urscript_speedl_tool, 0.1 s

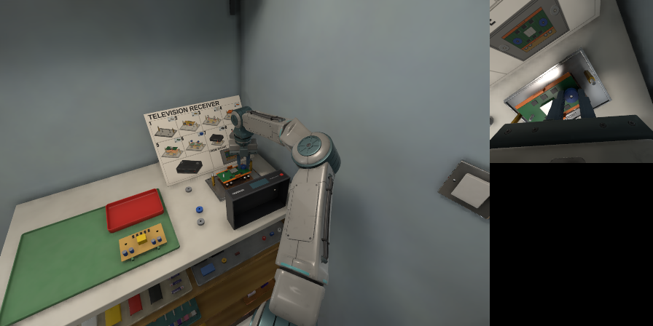R -6 577 734, 1 100 0, 100 -1 7, 23. Base. Camera 1484, 0 61 79, 100 0 0

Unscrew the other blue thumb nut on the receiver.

speedl(in_tool([0.000, 0.000, 0.000, -0.01, -0.02, 2.06]), a=5)
rq_move(175)
set_base([0.000, 0.000, 0.00])
